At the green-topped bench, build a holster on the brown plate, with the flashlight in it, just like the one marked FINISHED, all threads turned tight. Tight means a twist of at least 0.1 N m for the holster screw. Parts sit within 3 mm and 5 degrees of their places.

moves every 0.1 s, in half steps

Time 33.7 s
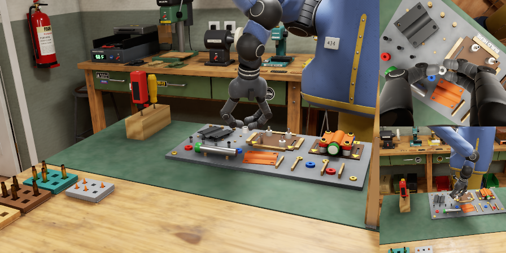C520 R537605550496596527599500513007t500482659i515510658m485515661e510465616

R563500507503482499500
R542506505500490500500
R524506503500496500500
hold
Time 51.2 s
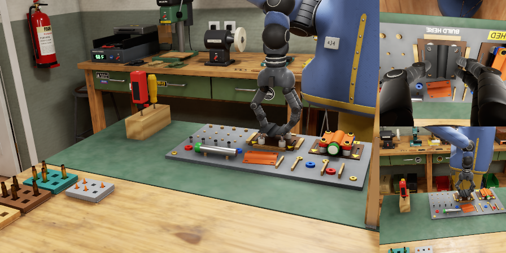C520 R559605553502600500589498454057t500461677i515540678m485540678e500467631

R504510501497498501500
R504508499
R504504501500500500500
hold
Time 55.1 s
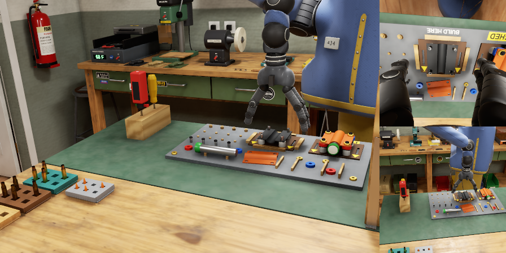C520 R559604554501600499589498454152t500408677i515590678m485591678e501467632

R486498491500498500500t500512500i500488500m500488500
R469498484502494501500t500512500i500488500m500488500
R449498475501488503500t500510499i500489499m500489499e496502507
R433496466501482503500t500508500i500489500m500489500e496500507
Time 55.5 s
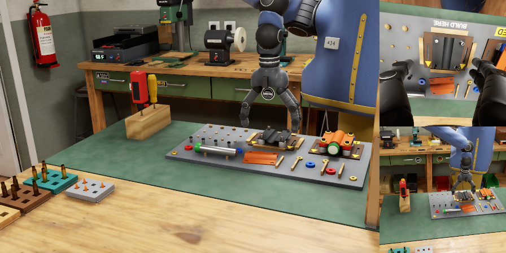C520 R552604550501600500591499459134t500421677i515577678m485577678e500467633

R424496463501478503500t500506500i500489500m500489500e497502503
R422500462499476502500t500506500i500488500m500488500e496506501
R427504466499480502500t500506500i500488500m500489500e497508497
R440508470501484503500t500507500i500488500m500488500
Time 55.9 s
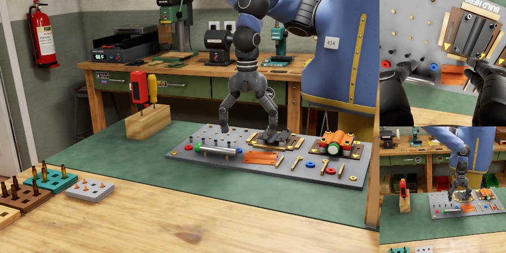C520 R535605542501600500597499474111t500429677i515563678m485563678e499468633

R461514479499488504500t500508500i500488500m500488500
R480518490499494504500t500509500i500488500m500488500
R493512496499498502500t500509500i500488496m500488497
R501502498t500509500i500488490m500488491
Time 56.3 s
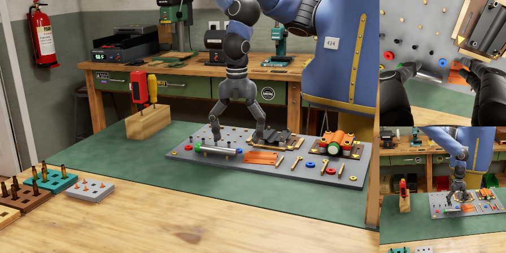C520 R528608539500600501598500480087t500439677i515548677m485549678e499470631

Rt500509500i500487484m500488486
Rt500509499i500489486m500488485
Rt500511495i500490491m500489490
Rt500512490i500492497m500491496
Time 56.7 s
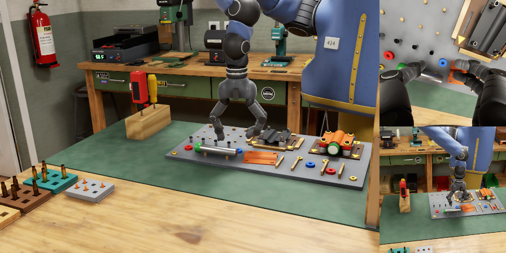C520 R528608539500600500598500480059t500451676i515532661m485532661e499470631

Rt500512485i500496499m500497499
Rt500513486i500497500m500497500
Rt500510491
Rt500507497
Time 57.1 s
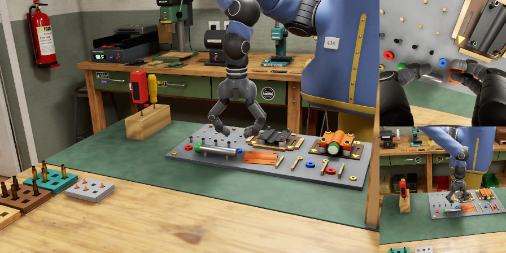C520 R528608539500600500598500480038t500467659i515527660m485528660e499470631

Rt500499503
Rt500495504i500497499m500497499
Rt500503499i500499500m500499500
hold
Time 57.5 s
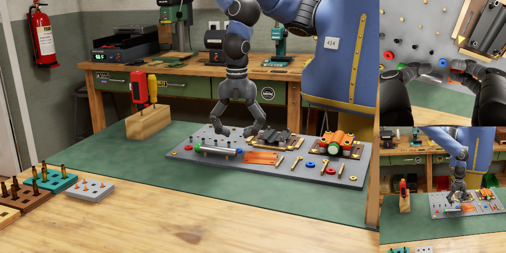C520 R528608539500600500598500480036t500467661i515526660m485526660e499470631

Rm500501500
R504510499i500501500
R504528499
R503538499
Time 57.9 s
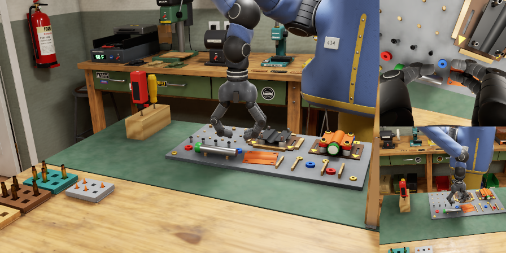C520 R529611539500600500598500480032t500472658i515526660m485526660e498472630

R502540501e492526487
R502532501
R504522501
R504510501
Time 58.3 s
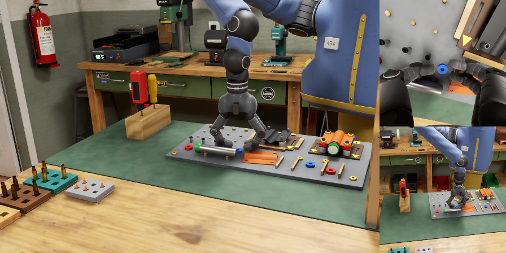C520 R528619539500600501598500480032t500472658i515527660m485527660e497476627

hold
hold
Rt500502500i500498500m500498500
Rt500505500i500495500m500495500
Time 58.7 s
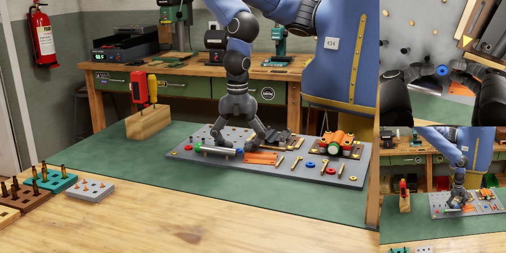C520 R529620539500600500598500480030t500473658i515526660m485526660e497477627

hold
Ri500495500m500495500
Rt500502500i500495500m500495500
Rt500502500i500495500m500495500
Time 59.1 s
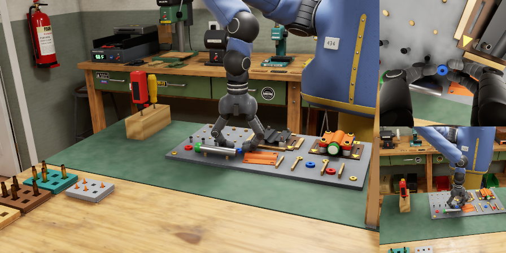C520 R529620539500600500598500480020t500477658i515520660m485520660e497477627

Rt500503500i500495500m500495500
Rt500504500i500495500m500495500
Rt500504500i500495500m500495500
Rt500499500i500495500m500499500
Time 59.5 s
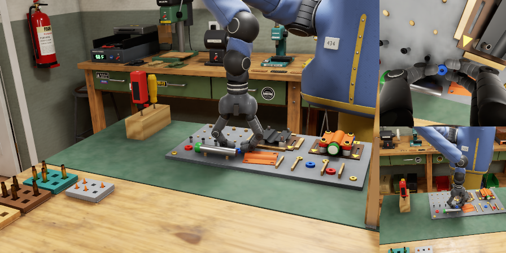C520 R529620539500600500598500480013t500480659i515514660m485516661e497477627

Ri500495500m500500499
Ri500495500
Ri500495500
Rt500503499i500500499m500498500
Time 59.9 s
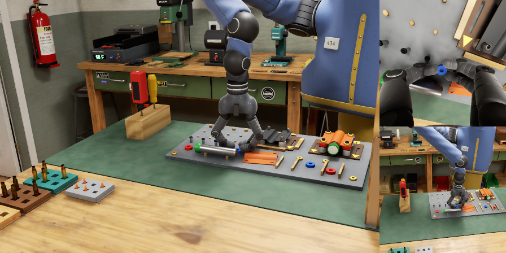C520 R529620539500600500598500480011t500479659i515508660m485516660e497477627

Rt500503500i500499500m500499500
Rt500503500i500499500
Rt500503499m500498499
Rt500504498i500497499m500496498
hold
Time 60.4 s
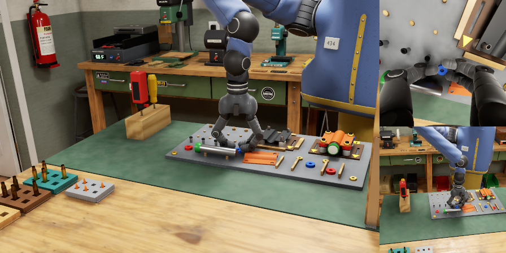C520 R529620539500600500598500480009t500480659i515507660m485517660e497477627

R503486499t500505498i500497499m500495498
R506470502500498500500
R520456517500496500500
R537450535500494500500m500494497e507466530
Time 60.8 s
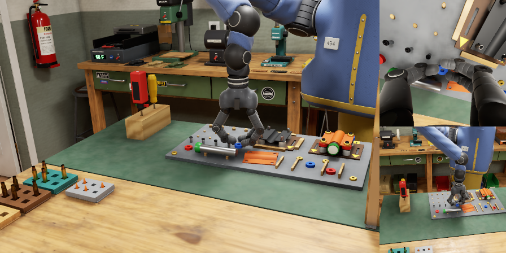C520 R530614541500600500598500481007t500481659i515504659m485517661e497473630

R553460551500492500500e507466532
R565472560500490500500e503476530
R569486566500490500500e500486527
R569494566502490501500e497490522
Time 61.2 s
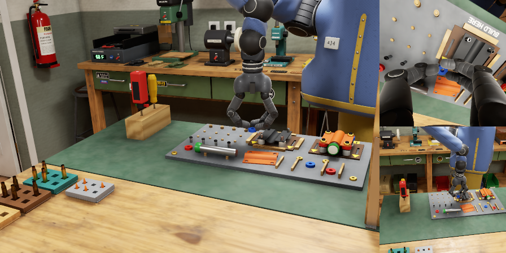C520 R543608554499600499599501488007t500481659i515504659m485517661e499467637

R564498562503490499500e499492516
R556498554503492499500e498494514
R542500539e495500509
R528504526501498498500e496504505
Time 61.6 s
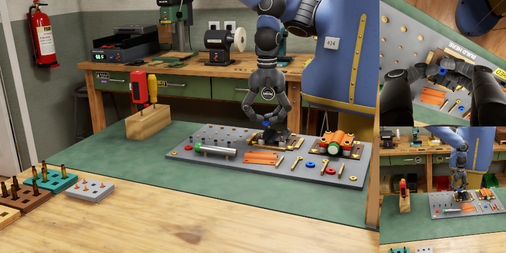C520 R554608565499600500600501494007t500481659i515504659m485517661e499465639

R515504513e494506505
hold
hold
hold
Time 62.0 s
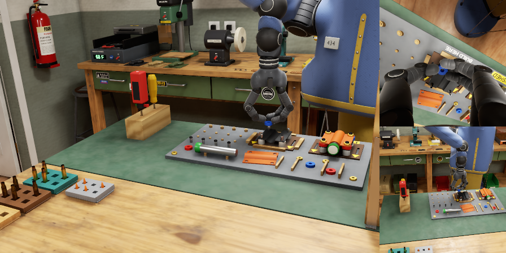C520 R556609567500600500600500494007t500481659i515504659m485517661e499465639

R504504499
R507508498502500501500
R505510497
R503508499
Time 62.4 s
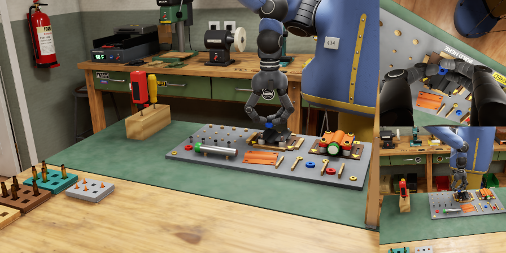C520 R556611567500600501600500494007t500481659i515504659m485517661e499466637

R502504501
hold
hold
R504504499
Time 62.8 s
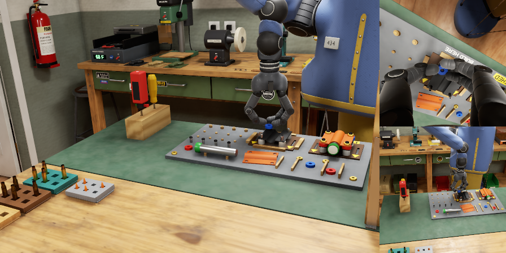C520 R556612567500600501600500494007t500481659i515504659m485517661e499466637

R504510499
R503510499
R502506501
hold
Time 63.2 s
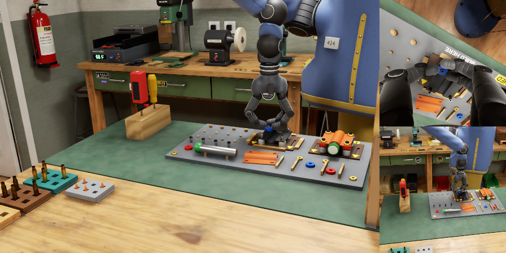C520 R556614567500600501600500494007t500481659i515504659m485517661e498468636

hold
Rt500502499m500497499
Rt500501500m500499500
Rt500498500i500502500m500502500
Rt500497500i500503500m500503500
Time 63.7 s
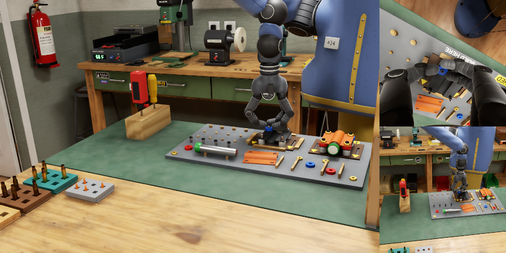C520 R556614567500600501600500494008t500481659i515504659m485517661e498468636

Rt500495500i500505500m500505500
Rt500491500i500516501m500510500
Rt500493499i500516501m500508499
Ri500516501m500505499
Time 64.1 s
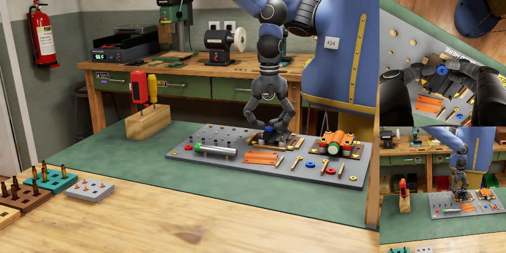C520 R556614567500600501600500494027t500472659i515517659m485526661e498468636

Rt500499500
hold
Rt500501500
hold
R504492493500498500500
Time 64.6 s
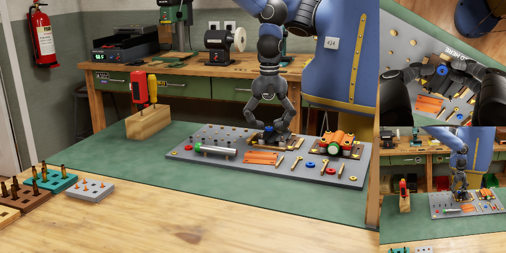C520 R556614567500600501600500494032t500472659i515526660m485527660e498468636

R507482485500494500500
R515480465500484500500
R524486436500468500500e527492450
R531494417500452500500e537494430
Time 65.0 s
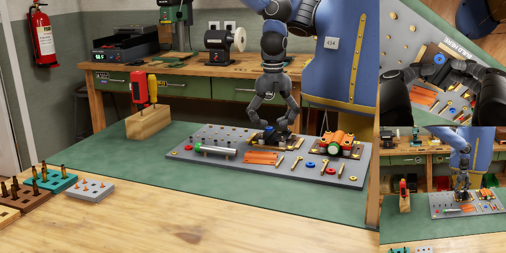C520 R559611559500600501600500508032t500472659i515526660m485527660e502466630

R532498412500442500500e538498426
R529500415500438500500e536500432
R527498421497436501500e539498437
R527498422497436501500e540498441
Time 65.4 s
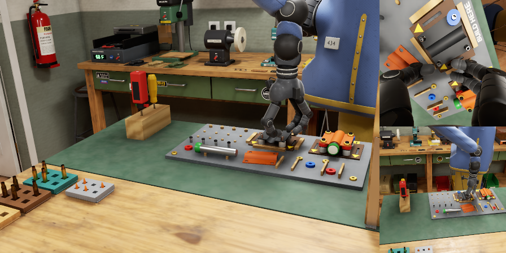C520 R565611540500600501585500552032t500472659i515526660m485527660e512465613

R527496421498438499500e544498441
R528498419498438499500e549498440
R531498417498438499500e553498439
R531498417498442499500
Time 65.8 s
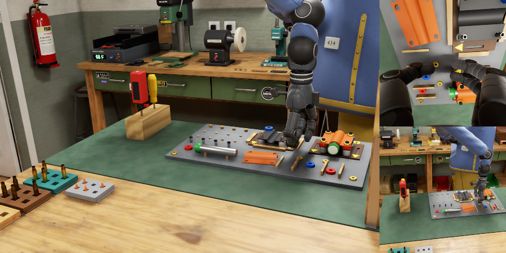C520 R571611522500600501551499586032t500472659i515526660m485527660e523463600

R527498422497452501500
R522502438497466501500
R516506457500478500500
R509506478500488500500
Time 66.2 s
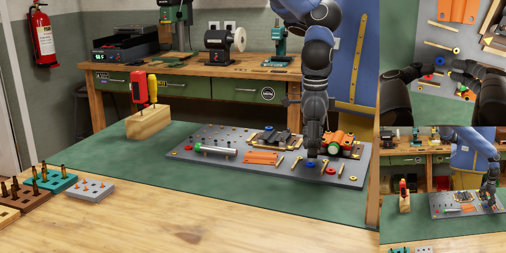C520 R575612508500600501525499597032t500472659i515526660m485527660e533465589

hold
R502498501
R502498501
hold
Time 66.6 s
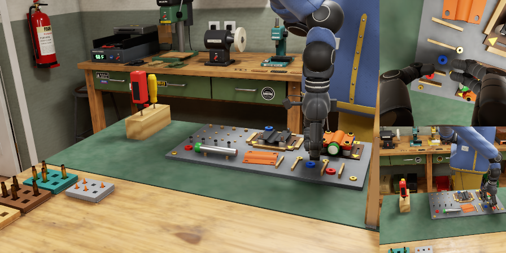C520 R576612507500600501523499597032t500472659i515526660m485527660e533465589

hold
R504516501498492499500
R504534501498486499500
R503536499497490501500
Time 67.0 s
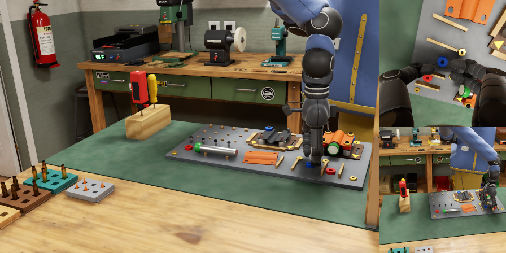C520 R576617507500600500517500599032t500472659i515526660m485527660e532467587

R503524499e502514488
R504512501e502508492
R504502501500500500500
hold
hold
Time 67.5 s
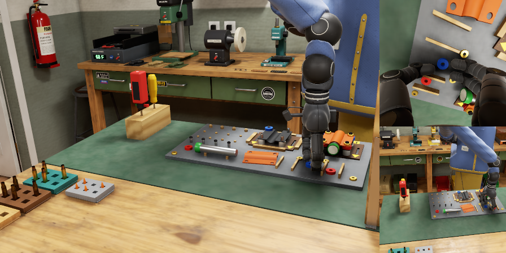C520 R576620507500600500516500599032t500472659i515526660m485527660e533469586

Rt500504500i500496500m500496500
Rt500505500i500495500m500495500
Rm500495500
Rt500503500i500495500m500495500
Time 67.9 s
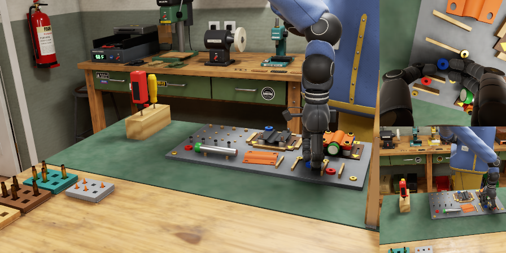C520 R576620507500600500516500599023t500477659i515522660m485522660e533469586

Rt500502500i500495500m500495500
Rt500503500m500495500
Rt500503500i500495500m500495500
Rt500504500i500495500m500495500
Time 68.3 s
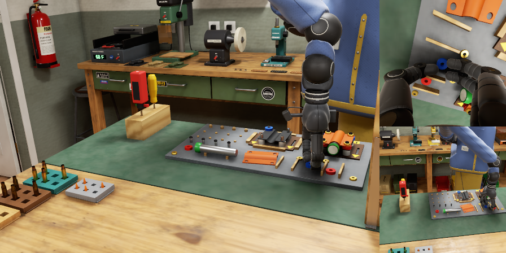C520 R576620507500600500516500599015t500480659i515517660m485516660e533469586

Rt500504500m500495500
Rt500499500i500501500m500495500
Rm500495500
Rm500495500
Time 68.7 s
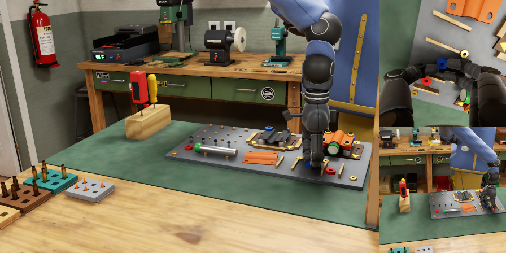C520 R576620507500600500516500599012t500479659i515517660m485511660e533469586

Rt500501499i500499500m500498500
Rt500504498i500498499m500500499
Rt500506498i500496499m500499499
hold
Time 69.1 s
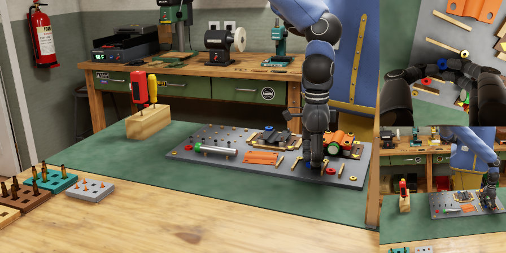C520 R576620507500600500516500599010t500481659i515517660m485509659e533469586

R502496501i500495498
R502484501
R502468507
R499454529
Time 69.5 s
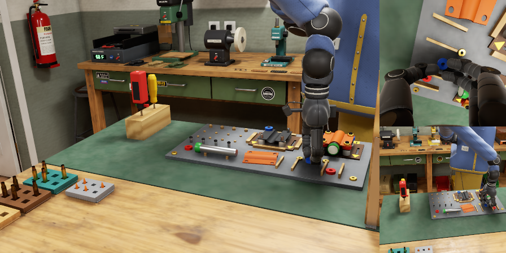C520 R576616508500600500516500599009t500481659i515518661m485508659e533467588

R497450556
R496462578e474464557
R494476591e470470560
R495488595e467480559
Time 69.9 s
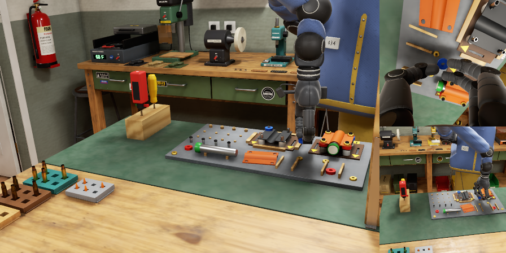C520 R574608526500600499516501599009t500481659i515518661m485508659e527458600

R496494597e465486558
R496498597e465488556
R495500595e468490555
R495498587e473492552
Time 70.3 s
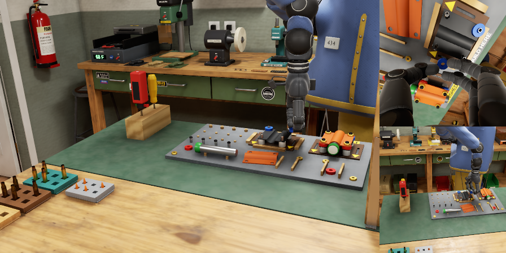C520 R572608547500600499516501599009t500481659i515518661m485508659e520454614

R498498573e478494543
R500502552
R500506532
R502504513
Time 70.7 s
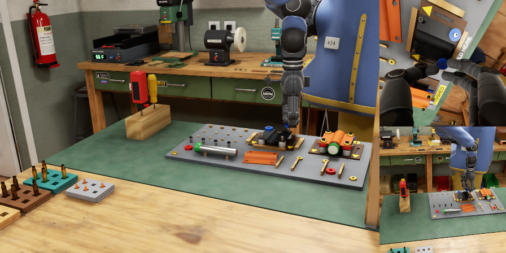C520 R572609557500600499516501599009t500481659i515518661m485508659e516453621

R503500503503500499500
hold
R502498501502500501500
hold
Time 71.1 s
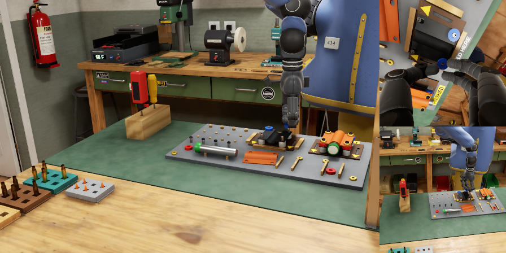C520 R572609558500600500516500599009t500481659i515518661m485508659e516454621

R504504499
R505508497
R503510497
R503508499
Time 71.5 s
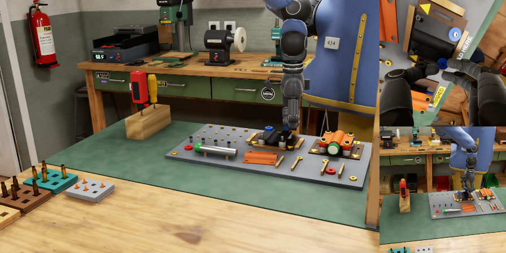C520 R572611557500600501516499599009t500481659i515518661m485508659e516455620

R504504501
hold
hold
R502504501499500502500
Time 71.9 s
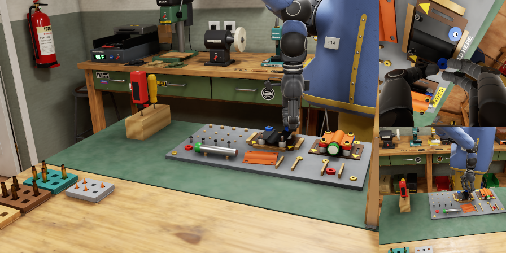C520 R572612557500600500516500599009t500481659i515518661m485508659e516456619

R502508501
R503508499
R503506499
R502504501
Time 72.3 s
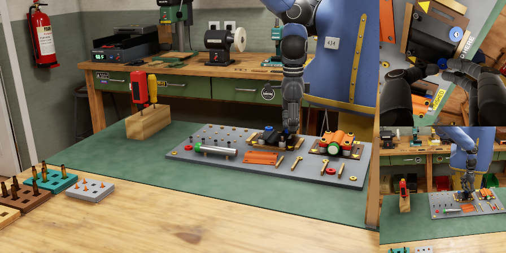C520 R572614557499600500516500599009t500481659i515518661m485508659e515457618

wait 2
Rt500503499i500495498
Rt500501499i500498499
Rt500499500i500501500
Rt500498500i500502500m500502500
